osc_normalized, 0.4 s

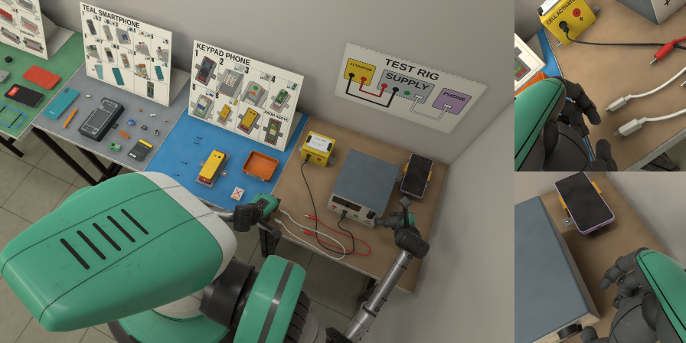R 439 -417 911, 23 59 -78, 66 -68 -32, 31, tips 16 16 118, 15 80 123, 6 44 71, -10 40 63, -21 40 57. L 337 -76 833, -1 -6 -100, -99 17 -1, 9, tips 17 -30 106, 18 -64 108, 6 -43 74, -10 -40 66, -21 -39 59. Base. Camera -41 -230 1988, 40 20 -89, 38 -92 -4

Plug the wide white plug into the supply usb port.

[-0.259, -0.042, 0.140, -0.011, -0.260, -0.149, 0.28, 0.003, -0.015, -0.055, -0.001, 0.012, -0.069, -0.001, 0.001, 0.027, 0.000, -0.008, 0.027, -0.002, -0.009, 0.019, -0.028, -0.103, -0.171, 0.000, 0.000, 0.000, 0.81, 0.000, 0.000, 0.000, 0.000, 0.000, 0.000, 0.000, 0.000, 0.000, 0.000, 0.000, 0.000, 0.000, 0.000, 0.000, 0.000, -0.002, -0.001]
